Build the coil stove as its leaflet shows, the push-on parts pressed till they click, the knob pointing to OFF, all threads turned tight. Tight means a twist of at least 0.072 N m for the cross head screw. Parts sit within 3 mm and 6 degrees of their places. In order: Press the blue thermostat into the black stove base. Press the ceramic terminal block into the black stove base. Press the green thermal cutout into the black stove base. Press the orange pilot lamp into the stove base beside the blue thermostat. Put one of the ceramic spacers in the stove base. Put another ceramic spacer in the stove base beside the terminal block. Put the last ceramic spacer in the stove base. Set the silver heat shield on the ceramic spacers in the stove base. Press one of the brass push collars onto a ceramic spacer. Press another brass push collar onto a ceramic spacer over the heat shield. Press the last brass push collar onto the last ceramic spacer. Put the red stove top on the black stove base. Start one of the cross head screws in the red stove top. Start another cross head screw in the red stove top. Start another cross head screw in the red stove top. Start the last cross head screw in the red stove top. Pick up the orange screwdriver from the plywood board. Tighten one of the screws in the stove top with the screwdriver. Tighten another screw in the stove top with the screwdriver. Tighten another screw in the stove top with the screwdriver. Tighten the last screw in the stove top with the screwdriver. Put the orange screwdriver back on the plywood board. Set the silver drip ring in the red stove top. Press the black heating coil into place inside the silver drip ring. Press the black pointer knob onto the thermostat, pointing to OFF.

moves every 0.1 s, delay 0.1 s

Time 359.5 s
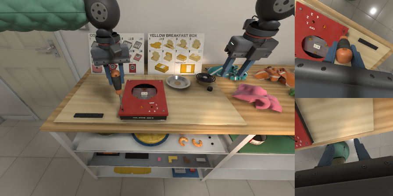C542 R577557343500599514600500499050e684522273 L472564341500600498400500496032e348513320

L499502499501555500500
L499502499501542500500
L499502499500521500500
hold
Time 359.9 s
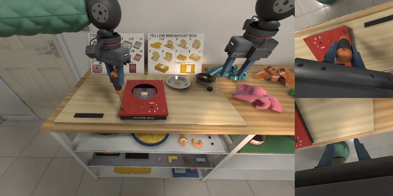C542 R577557343500599514600500499050e684522273 L472564341499600498417500556032e348518323

hold
L498501499501500500500
L498501499501495500500e501499500
L499500499500489500500
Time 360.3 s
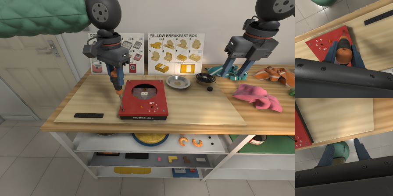C542 R577557343500599514600500499050e684522273 L472564341499600498418500557032e348517323

L499500499501491500500
L499499499
L499495499
L499491499
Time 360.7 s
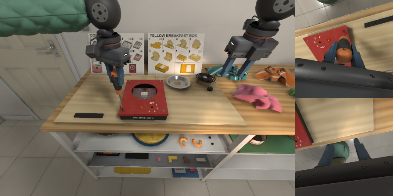C542 R577557343500599514600500499050e684522273 L472564341499600498413500549032e348516322

L499491499
L499495498500500500500
hold
hold
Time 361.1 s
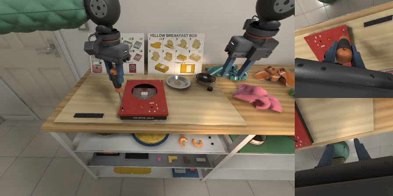C542 R577557343500599514600500499050e684522273 L472562341499600499413500549032e348516322

L499490500
L499482500500498500500e503492499
L499481505500491500500e503490499
L499484510500482500500e504491500
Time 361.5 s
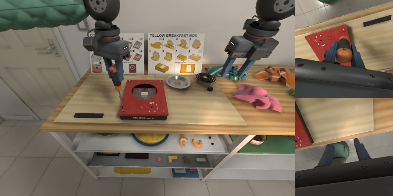C542 R577557343500599514600500499050e684521273 L472557341499600498411500547032e349512321

L499489513500469500500e504490499
L499493514500457500500e504489498
L499496516500449500500e504488498
L499497519501446500500e505487498
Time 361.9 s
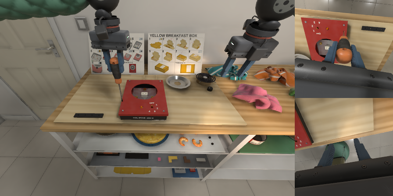C542 R577557343500599514600500499050e684521273 L472554347500600498400500498032e350507319

L500498521501444500500e506487499
L500498522500442500500e508486499
L499498522500442500500e509485500
L499498522501443500500e509485500
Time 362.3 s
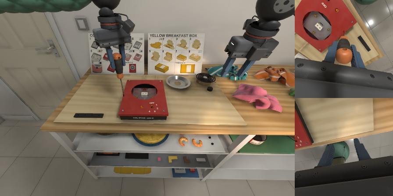C542 R577557343500599514600500499050e684521273 L472553357501600498433500426032e352500318

L499498523501442500500e511485501
L499498522500443500500e512485501
L499498522500443500500e513484501
L500498521501444500500e514484502
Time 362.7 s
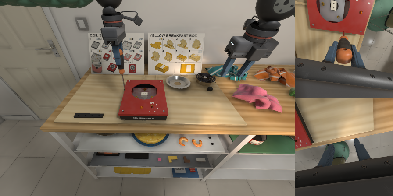C542 R577557343500599514600500499050e684522273 L472553367502600500510499400032e356493316

L499498522501442500500e516483502
L499498522500443500500e517482502
L499498521500444500500e519481502
L499497522501442500500e520481503
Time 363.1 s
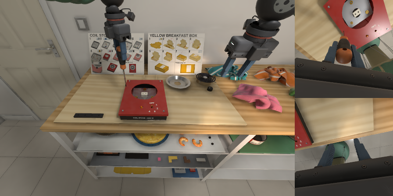C542 R577557343500599514600500499050e684522273 L472553376501600501580500440032e362485315

L499498522501442500500e521482503
L499498522501443500500e523482503
L499498522500442500500e525481503
L499497521501444500500e526481504
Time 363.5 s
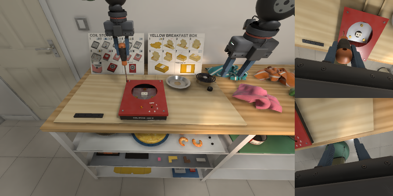C542 R577557343500599514600500499050e684521273 L472553386499600502598500520032e370476315

L499498521501444500500e528482504
L499498521501443500500e527486506
L499498521500446500500e513508517
L499497519500450500500e506516521
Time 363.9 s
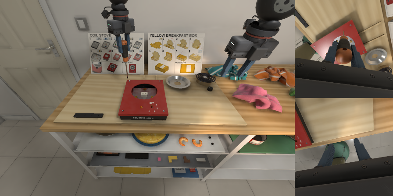C542 R577557343500599514600500499050e684521273 L472553396498600501553500585032e378471316

L498500516500458499500e504518519
L499498512501466500500e505513515
L499498507501477500500
L500497503501485500500
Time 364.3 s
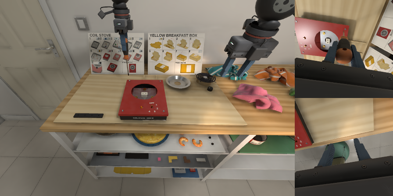C542 R577557343500599514600500499050e684521272 L472553402498600500499500600032e378475320

L499498501
L499498500500497500500
hold
hold
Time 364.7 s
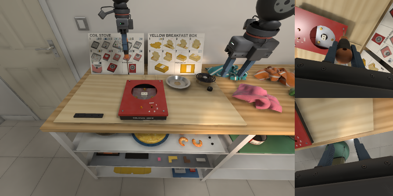C542 R577557343500599514600500499050e684521273 L472552403498600500489500599032e379475321

L499504499
L499510498
L499516498
L499519499
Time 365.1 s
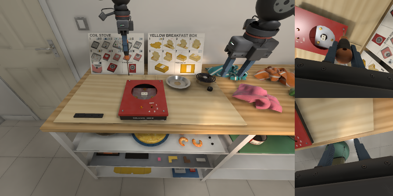C542 R577557343500599514600500499050e684521273 L472556403498600500489500599032e378477322

L499516499e506508510
L499511499e507505508
L499507499
L499506498
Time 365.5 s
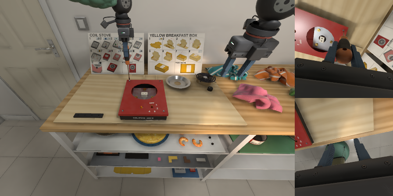C542 R577557343500599514600500499050e684521272 L472562403498600500489500599032e379478323

hold
L499502499
hold
hold
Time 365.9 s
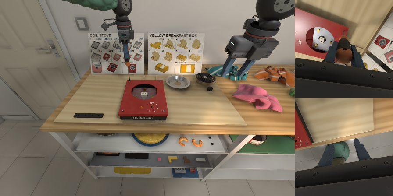C542 R577557343500599514600500499050e684521273 L472563403498600500489500599032e379478323

hold
hold
L499502499500524500500
L498502499500547500500e492523513
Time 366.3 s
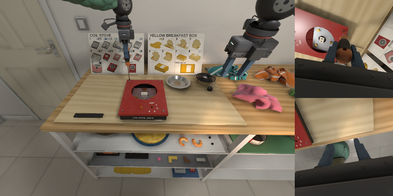C542 R577557343500599514600500499050e684521273 L472563403498600500492500600032e378480324

L498502499500557499500
L498501499500557499500e490525512
L498501499500559499500
L499501499500558500500e493524512
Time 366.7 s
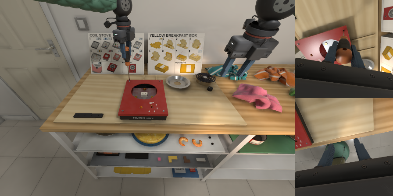C542 R577557343500599514600500499050e684521273 L472563403498600501567500574032e372489327

L498501499500559500500e494523511
L499501499500558500500
L498501499500559500500e495523510
L498501499501559500500
